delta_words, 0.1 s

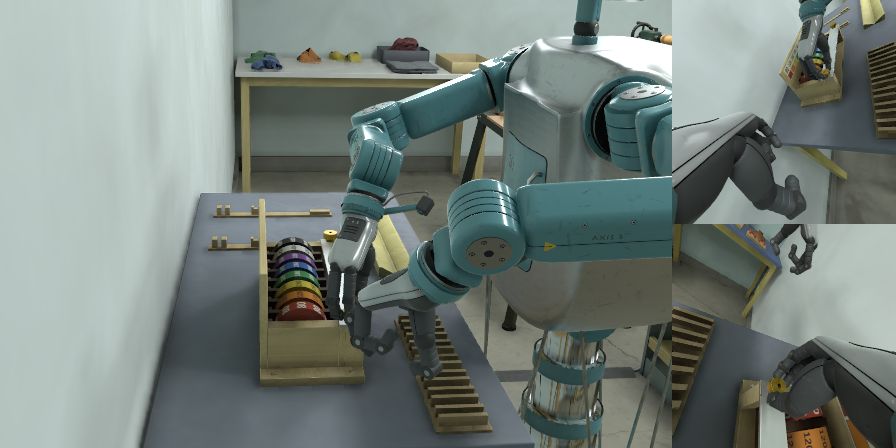R 35 495 1012, 0 100 0, -46 0 -89, 18, tips 16 30 124, 24 63 125, 6 62 125. L 72 427 730, 0 100 0, 78 0 -62, 30, tips 16 -15 107, 16 -78 108, 6 -44 74. Base. Camera 601, 1 34 94, 100 -3 0

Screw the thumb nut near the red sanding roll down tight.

R away 1 cw 18 close 16t502527490i497485495m500487495 L right 0 close 1t500500500i500500500m500500500 B500500500
